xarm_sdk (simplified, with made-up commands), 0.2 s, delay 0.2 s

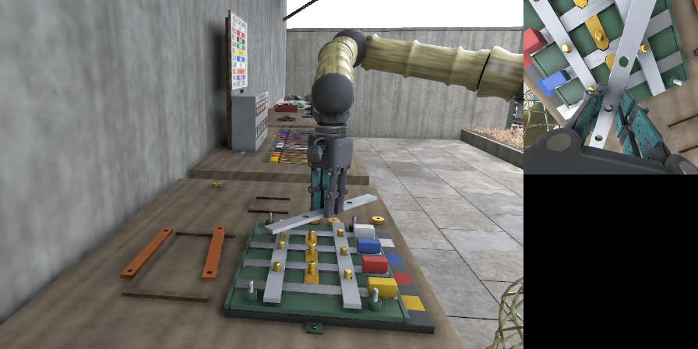R 666 -92 96, 0 -1 -100, 52 -85 0, 26. Base. Camera 907 664 373, -13 -96 -26, -99 13 1
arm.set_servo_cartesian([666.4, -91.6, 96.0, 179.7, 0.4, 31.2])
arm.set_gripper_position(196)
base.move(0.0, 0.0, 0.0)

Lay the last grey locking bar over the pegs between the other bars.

arm.set_servo_cartesian([705.8, -23.5, 95.1, 180.0, 0.6, 64.3])
arm.set_gripper_position(0)
base.move(0.1, 0.0, 0.0)
